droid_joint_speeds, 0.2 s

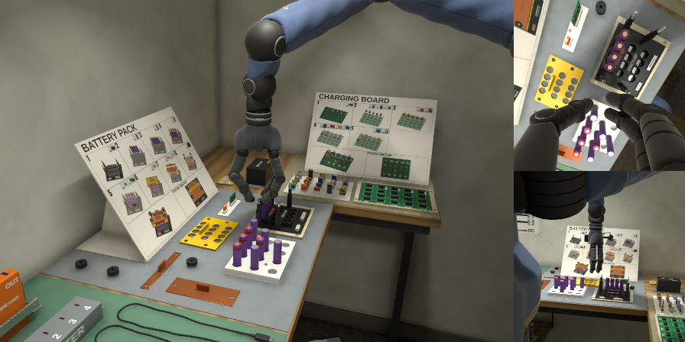R joints 114 41 -124 111 -68 10 -43, 722 -257 918, 0 0 -100, -94 -34 0, 19, tips 0 -21 177, 15 20 178, -15 20 178. Torso joints 664. Base. Camera 459 615 1320, 27 -90 -35, -96 -30 1

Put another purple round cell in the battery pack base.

[-0.09, -0.24, 0.14, 0.05, 0.01, -0.03, 0.20, 0.88, 0.000, 0.000, 0.000, 0.000, 0.000, 0.000, 0.000, 0.000, 0.000, 0.002, 0.000, 0.000, 0.00]
